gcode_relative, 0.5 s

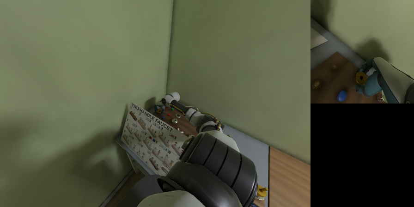R 437 -555 31, 0 0 -100, 100 9 0, 35, tips 16 22 124, 23 73 125, 6 72 125, -9 40 64, -21 39 57. Base. Head -48 42. Camera 47 -69 689, 50 -55 -67, -74 -67 0

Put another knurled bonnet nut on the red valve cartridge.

G91 G1 X-3.6 Y46.5 Z87.3 A-0.1 B-0.1 C23.9 S20.0
M100 (thumb) -0.9 3.9 -1.1
M100 (index) 0.4 -2.9 -0.6
M100 (middle) 0.0 -3.1 -0.1
M100 (ring) -0.9 0.2 -4.4
M100 (little) 0.3 0.5 -3.1
